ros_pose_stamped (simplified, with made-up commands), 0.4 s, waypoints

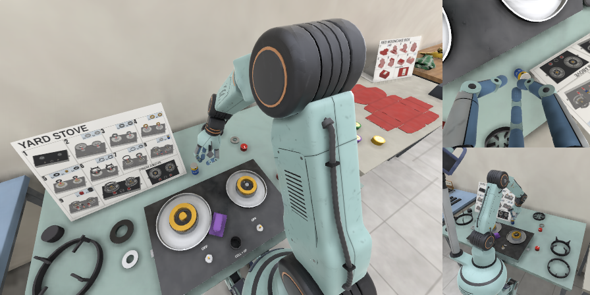R 449 49 123, 1 34 -94, 83 53 20, 15, tips 0 -26 147, 9 5 147, -8 5 147. Base. Head -28 49. Camera 44 174 684, 58 -30 -76, -46 -89 0
pose: {position: {x: 0.4490, y: 0.0495, z: 0.1231}, orientation: {x: -0.461, y: -0.871, z: -0.154, w: 0.075}}
gripper: {position: 0.0147}
thumb: {thumb_x: 0.0000, thumb_y: -0.0262, thumb_z: 0.1466}
index: {index_x: 0.0088, index_y: 0.0051, index_z: 0.1469}
middle: {middle_x: -0.0081, middle_y: 0.0052, middle_z: 0.1467}
base: {forward: 0.0000, left: 0.0000, turn_left: 0.000}
head: {pan: -0.483, tilt: 0.863}

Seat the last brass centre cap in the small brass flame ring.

pose: {position: {x: 0.5883, y: 0.0328, z: 0.1066}, orientation: {x: -0.575, y: -0.747, z: -0.305, w: 0.137}}
gripper: {position: 0.0143}
thumb: {thumb_x: 0.0000, thumb_y: -0.0262, thumb_z: 0.1467}
index: {index_x: 0.0090, index_y: 0.0050, index_z: 0.1469}
middle: {middle_x: -0.0080, middle_y: 0.0052, middle_z: 0.1468}
base: {forward: 0.0000, left: -0.0001, turn_left: 0.000}
